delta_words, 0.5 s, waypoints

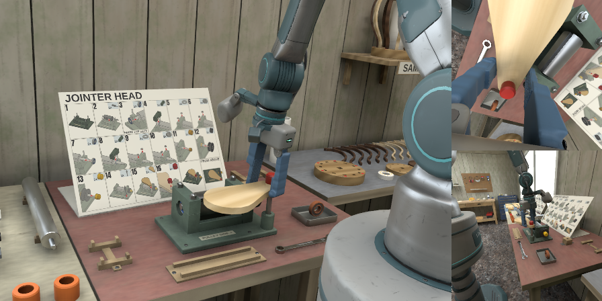R 91 357 932, -12 99 9, -73 -15 67, 53. Base. Camera 1283, 2 30 95, 100 -8 0

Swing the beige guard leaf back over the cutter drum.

R right 6 up 3 away 21 tipnear 1 cw 34 close 13 B500500500
